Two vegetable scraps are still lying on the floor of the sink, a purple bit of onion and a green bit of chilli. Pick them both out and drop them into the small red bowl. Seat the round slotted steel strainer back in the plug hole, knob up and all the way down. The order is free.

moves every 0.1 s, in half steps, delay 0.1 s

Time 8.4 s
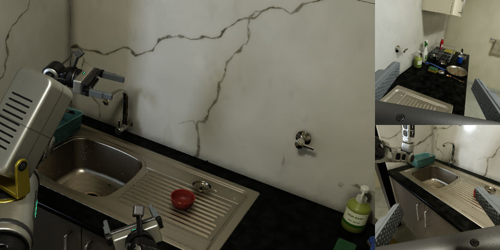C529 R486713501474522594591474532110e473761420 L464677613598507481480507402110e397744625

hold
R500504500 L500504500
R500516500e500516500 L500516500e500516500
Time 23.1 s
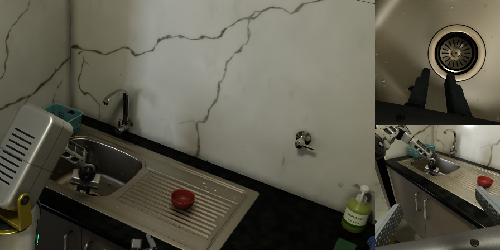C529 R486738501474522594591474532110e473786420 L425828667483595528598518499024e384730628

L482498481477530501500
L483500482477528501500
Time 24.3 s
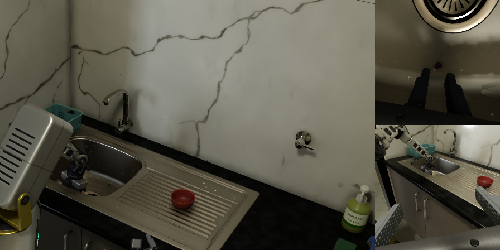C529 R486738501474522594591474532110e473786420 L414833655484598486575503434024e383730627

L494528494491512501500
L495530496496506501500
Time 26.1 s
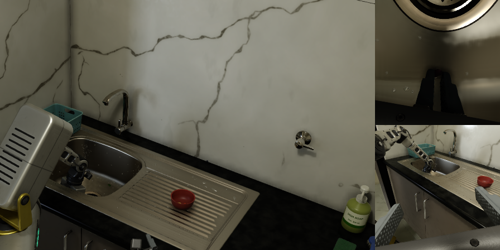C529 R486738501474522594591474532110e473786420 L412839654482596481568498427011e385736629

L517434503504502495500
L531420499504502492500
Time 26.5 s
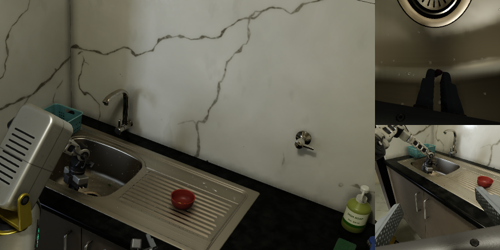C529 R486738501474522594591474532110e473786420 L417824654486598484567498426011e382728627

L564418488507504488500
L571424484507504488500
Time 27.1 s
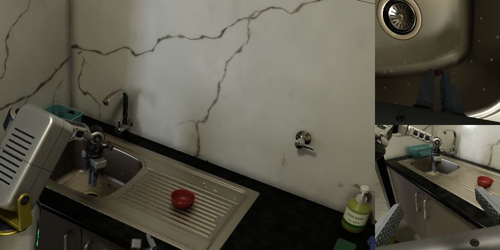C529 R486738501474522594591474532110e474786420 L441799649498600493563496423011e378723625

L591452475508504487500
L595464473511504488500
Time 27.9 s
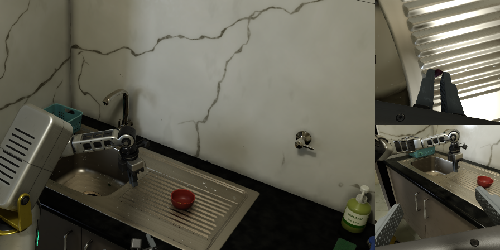C529 R486738501474522594591474532110e474786420 L483787636516598507558497418011e402752629

L598470470508506490500
L598466473508504490500
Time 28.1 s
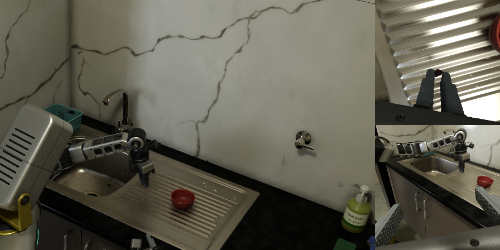C529 R486738501474522594591474532110e474786420 L494784632519598510556497417011e414757627

L599468475508504490500
L599476475509504492500
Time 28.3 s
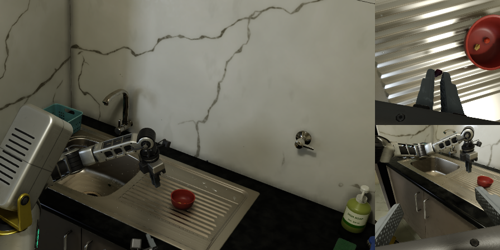C529 R486738501474522594591474532110e474786420 L504780630523597512555498417011e424758624

L594488478507502493500
L578508484506502494500
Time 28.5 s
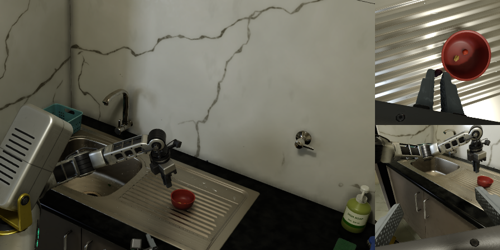C529 R486738501474522594591474532110e474786420 L515778627525596515554499416011e434758620

L561526490506502494500
L539538498504502495500
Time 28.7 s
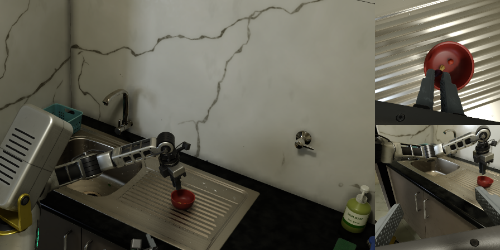C529 R486738501474522594591474532110e474786420 L523779625527595517553500415011e441757616

L522538500
L508532502
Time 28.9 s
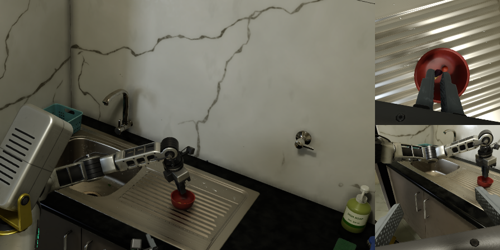C529 R486738501474522594591474532110e474786420 L526783625529594518553500415011e443757614

L504522502
L501510502502500499500
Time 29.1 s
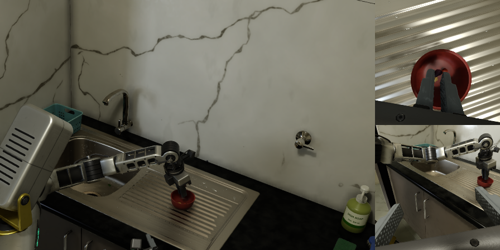C529 R486738501474522594591474532110e474786420 L527786625529594518553500415011e444759613

hold
hold
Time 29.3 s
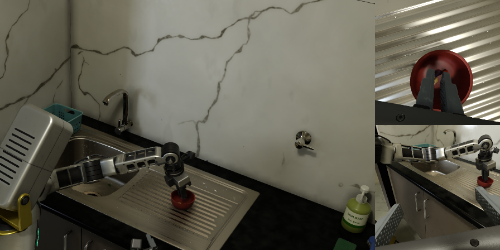C529 R486738501474522594591474532110e474786420 L527787625529594518553500415011e443759613

hold
L500500500500500500519
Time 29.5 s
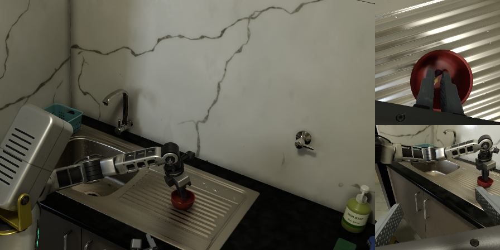C529 R486738501474522594591474532110e474786420 L527787625529594518553500415011e443759613

hold
hold
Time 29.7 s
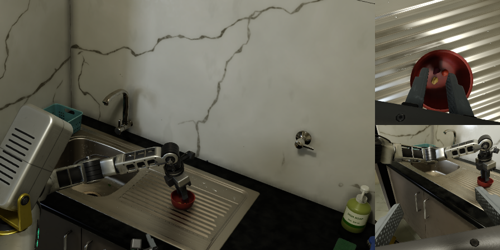C529 R486738501474522594591474532110e474786420 L527787625529594518553500415030e443759613

hold
hold
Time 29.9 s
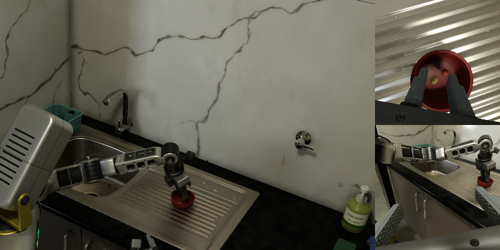C529 R486738501474522594591474532110e474786420 L527787625529594518553500415030e443759613

L499490498
L496476501
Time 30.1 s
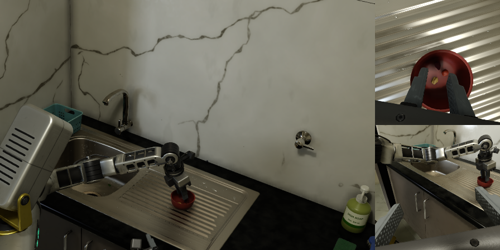C529 R486738501474522594591474532110e474786420 L527787625529594518553500415030e443759613

L484458506
L470446516502498499500
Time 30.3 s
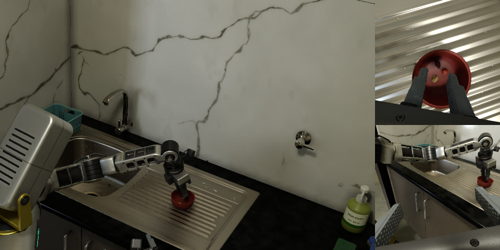C529 R486738501474522594591474532110e474786420 L526784625529594518553500415030e443758613

L448454537502496499500
L430468557502494499500
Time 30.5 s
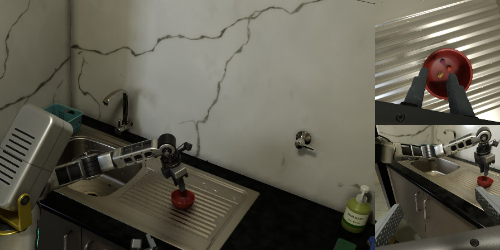C529 R486738501474522594591474532110e474786420 L523778628530593519553501415030e442757615

L420486568503494498500
L420496571503494498500
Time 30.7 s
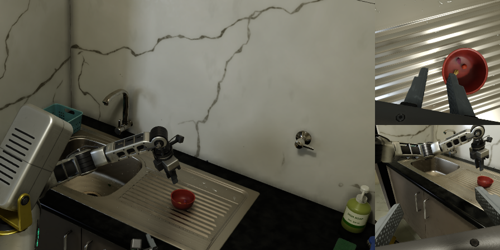C529 R486738501474522594591474532110e474786420 L514775635530593521556501417030e435756619

L421504572503494498500
L421510572503492498500
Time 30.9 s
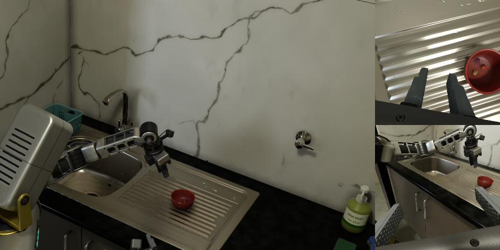C529 R486738501474522594591474532110e474786420 L506775642530593523557501418030e426755624

L422514571502492496500
L425518572502492496500
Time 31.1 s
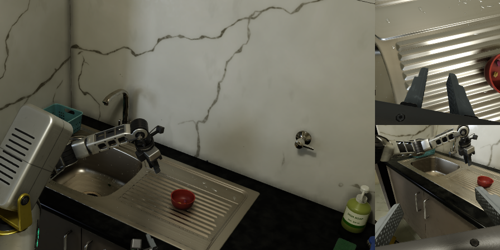C529 R486738501474522594591474532110e474786420 L497776650531592525560502420030e417754627

L425528572505492497500
L427536571505492497500
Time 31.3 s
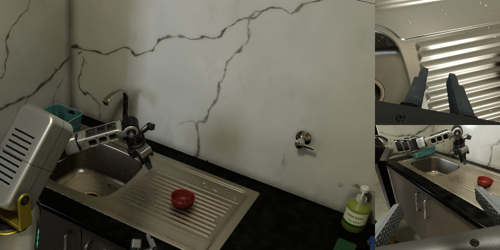C529 R486738501474522594591474532110e474786420 L489778658531591527562502422030e407752629

L432544567505492497500
L436552567503490498500
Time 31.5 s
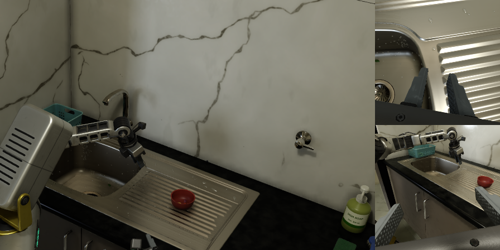C529 R486738501474522594591474532110e474786420 L481782666532590530564503424030e397747630

L440560564503490498500
L441566563505492497500
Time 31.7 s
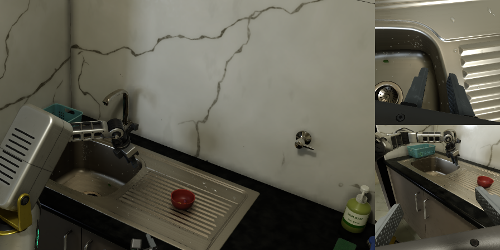C529 R486738501474522594591474532110e474786420 L474789673531589532567503426030e391741630

L445570561505492497500
L448572559505492497500
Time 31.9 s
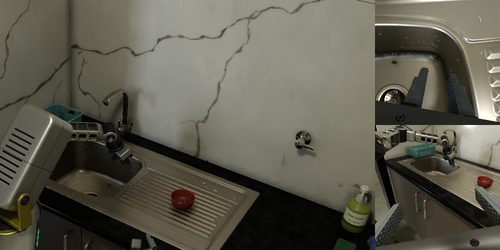C529 R486738501474522594591474532110e474786420 L468796679531588535569504428030e387736629

L450574558505492497500
L451574557505492497500
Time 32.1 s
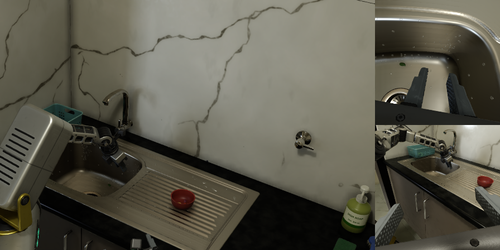C529 R486738501474522594591474532110e474786420 L462804686531587537572504430030e386735629

L456578553505492497500
L460580551505492497500
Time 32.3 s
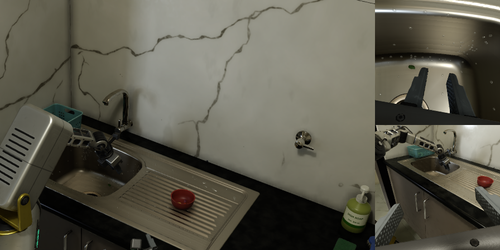C529 R486738501474522594591474532110e474786420 L457812692531586540574504433030e387736629

L466578547503494498500
L473572539504496499500
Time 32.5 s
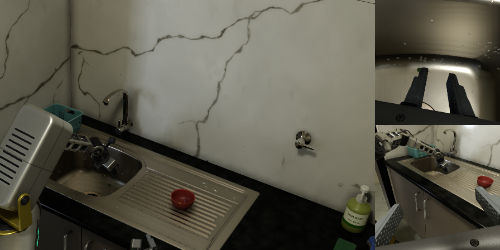C529 R486738501474522594591474532110e474786420 L453821697531585542576504435030e389741629

L482566531504496499500
L491558523
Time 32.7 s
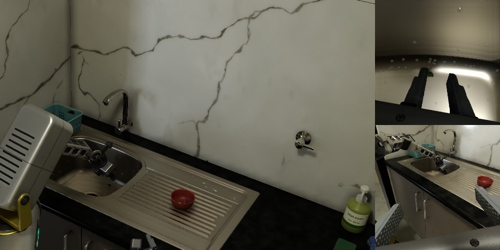C529 R486738501474522594591474532110e474786420 L450829701531585543576505436030e391747629

L498548516502498499500
L502538511
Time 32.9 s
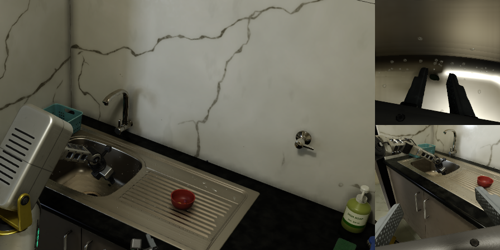C529 R486738501474522594591474532110e474786420 L450835704531584544577505436030e394753629

L504528507
L505518504
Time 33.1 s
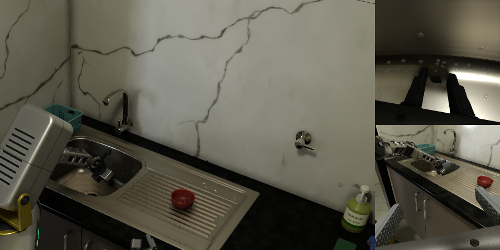C529 R486738501474522594591474532110e474786420 L450838704531584544577505437030e396757628

L501508502
L501508502
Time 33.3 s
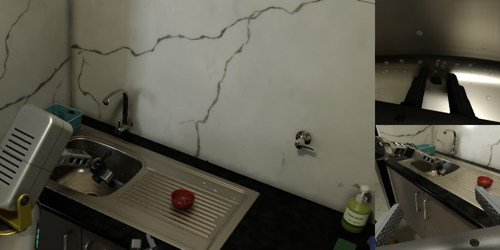C529 R486738501474522594591474532110e474786420 L450839705531584544577505437030e397759628

hold
hold
L501508502500498500496
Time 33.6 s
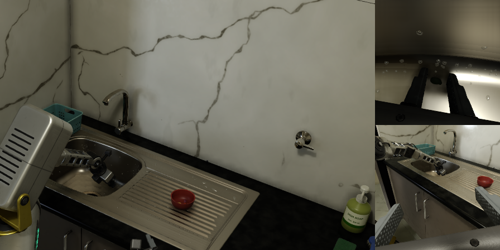C529 R486738501474522594591474532110e474786420 L450839705531584544577505437030e397759628

hold
L501508502501500502496
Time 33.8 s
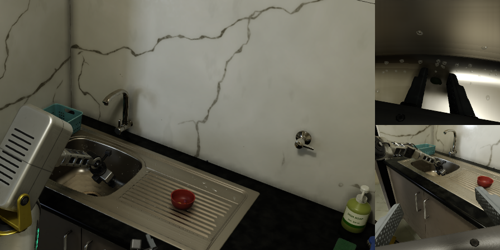C529 R486738501474522594591474532110e474786420 L450839705531584544577504437027e397759628

hold
L498508504501500502496
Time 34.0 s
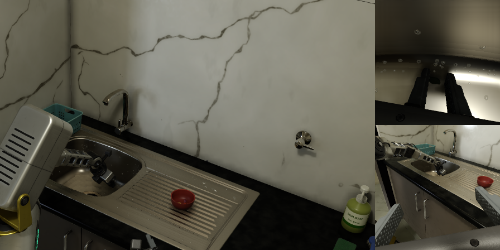C529 R486738501474522594591474532110e474786420 L451839704532584544577504437024e397759628

hold
L496506505501498502496
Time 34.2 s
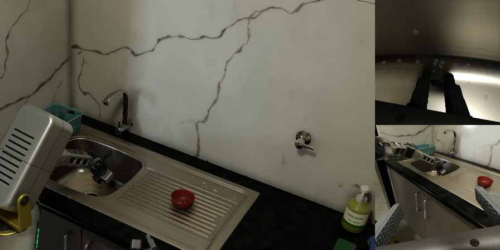C529 R486738501474522594591474532110e474786420 L451839704532584544577504437021e397759628

hold
L496506505501500502496
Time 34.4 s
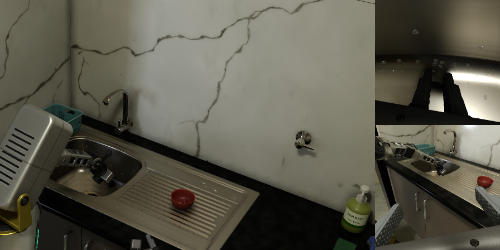C529 R486738501474522594591474532110e474786420 L451839704532584544577504437017e397759628

hold
L496506505501498502496
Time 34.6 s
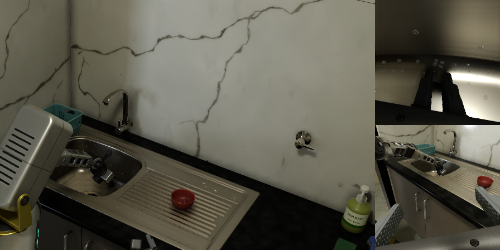C529 R486738501474522594591474532110e474786420 L451839704532584544577504437014e397759628

hold
hold
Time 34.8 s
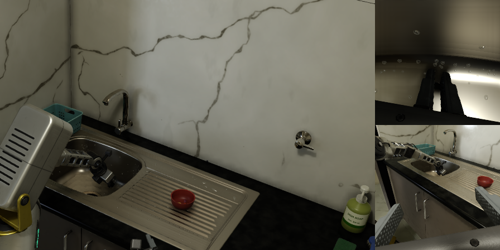C529 R486738501474522594591474532110e474786420 L451839704532584544577504437009e397759628

hold
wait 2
L494500509498500501515
